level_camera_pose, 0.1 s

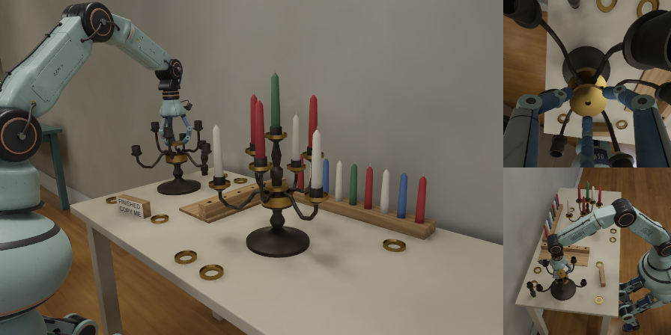R -289 268 1387, 1 100 -2, 45 -2 -89, 52, tips 0 -32 146, 30 17 146, -30 18 146. Base. Camera 1172, -1 26 96, 100 3 0
R428567597501600498545498411052t500500500i500500500m500500500 B500500500

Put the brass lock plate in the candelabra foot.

R428568597501600498545498411037t500513497i482491494m519491494
